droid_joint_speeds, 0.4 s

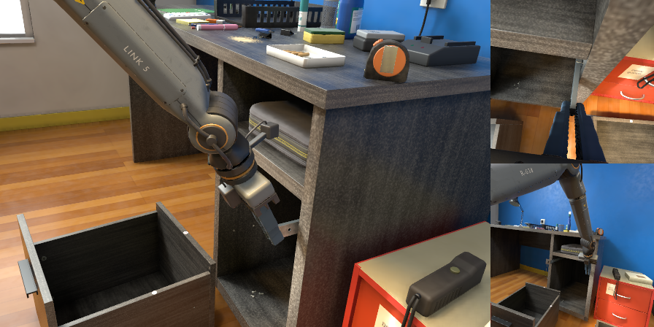R joints 10 43 96 20 14 -29, 898 -112 472, 48 0 -88, 0 -100 0, 9. Torso joints 237. Camera 521 -673 927, 44 80 -42, 89 -46 5

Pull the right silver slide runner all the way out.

[0.04, -0.22, 0.45, 0.57, -0.19, -0.62, 1.00, 0.000]
